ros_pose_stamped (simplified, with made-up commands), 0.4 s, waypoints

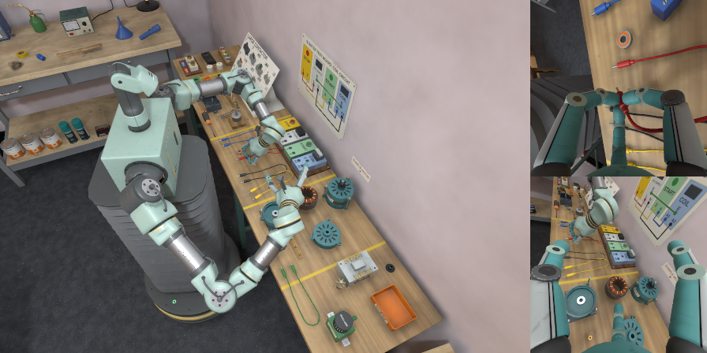R 503 -86 302, 15 93 -34, 97 -20 -11, 142, tips 0 -82 147, 71 41 147, -71 41 147. L 352 252 69, -50 21 -84, 72 64 -27, 7, tips 0 15 133, 6 -4 137, -12 -6 133. Base. Camera 371 -786 1220, 4 62 -78, 100 -7 0
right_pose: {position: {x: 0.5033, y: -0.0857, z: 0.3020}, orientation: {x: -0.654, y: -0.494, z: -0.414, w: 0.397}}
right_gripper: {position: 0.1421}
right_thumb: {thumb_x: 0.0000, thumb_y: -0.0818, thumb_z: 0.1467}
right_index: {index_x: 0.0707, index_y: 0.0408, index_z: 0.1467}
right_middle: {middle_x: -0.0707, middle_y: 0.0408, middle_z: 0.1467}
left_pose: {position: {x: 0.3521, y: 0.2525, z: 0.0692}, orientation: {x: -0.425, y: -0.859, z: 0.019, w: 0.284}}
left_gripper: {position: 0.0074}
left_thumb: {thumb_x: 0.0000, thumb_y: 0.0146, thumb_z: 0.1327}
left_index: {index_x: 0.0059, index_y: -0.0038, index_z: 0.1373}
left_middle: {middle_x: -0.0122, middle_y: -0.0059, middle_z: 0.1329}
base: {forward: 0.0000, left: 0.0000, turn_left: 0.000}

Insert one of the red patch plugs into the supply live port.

right_pose: {position: {x: 0.5032, y: -0.0856, z: 0.3020}, orientation: {x: -0.654, y: -0.494, z: -0.413, w: 0.397}}
left_pose: {position: {x: 0.4110, y: 0.3021, z: 0.1398}, orientation: {x: -0.538, y: -0.834, z: 0.051, w: 0.111}}
left_gripper: {position: 0.0000}
left_thumb: {thumb_x: 0.0000, thumb_y: 0.0031, thumb_z: 0.1244}
left_index: {index_x: -0.0004, index_y: -0.0007, index_z: 0.1339}
left_middle: {middle_x: 0.0009, middle_y: 0.0068, middle_z: 0.1189}
base: {forward: 0.0001, left: 0.0001, turn_left: 0.000}
